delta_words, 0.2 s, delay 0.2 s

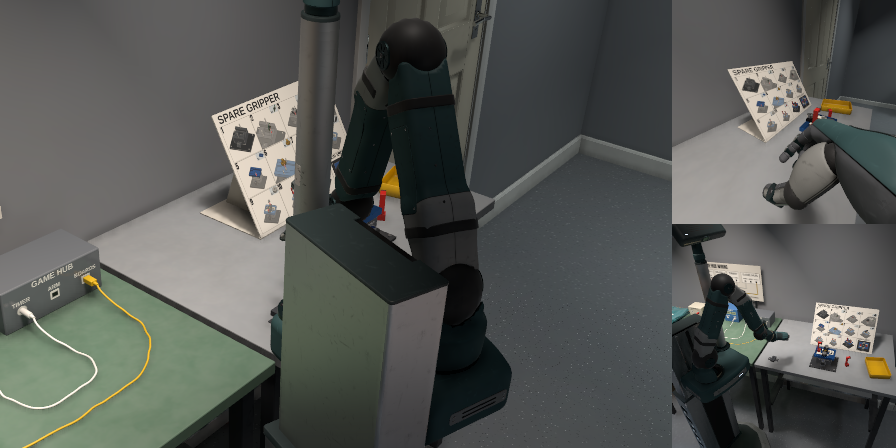R -40 853 1497, -64 74 19, 31 2 95, 22, tips 15 21 125, 16 73 126, 6 43 74. Base. Camera 1017, 3 49 87, 100 -6 0

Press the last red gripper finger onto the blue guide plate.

R left 2 near 1 tipaway 0 close 1t500500500i500500500m500500500 B533500500
